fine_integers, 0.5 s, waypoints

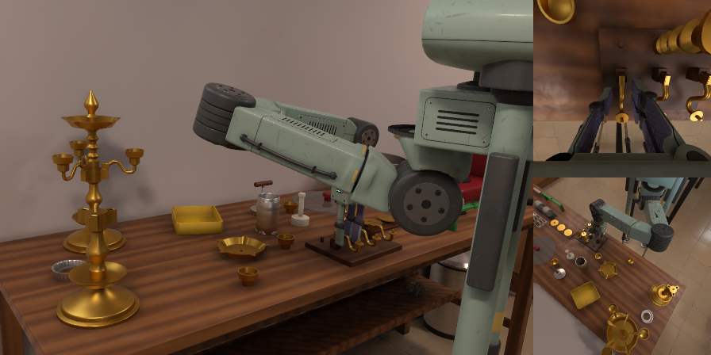R 447 -258 55, 4 -6 -100, -31 -95 5, 30. Base. Camera 42 813 467, 49 -84 -24, -85 -52 6
44659,-25808,5539,30467,-4871,800,3002,0,0,0

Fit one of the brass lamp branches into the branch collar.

44834,-25711,5539,30490,-4739,803,5,-7,2,-1
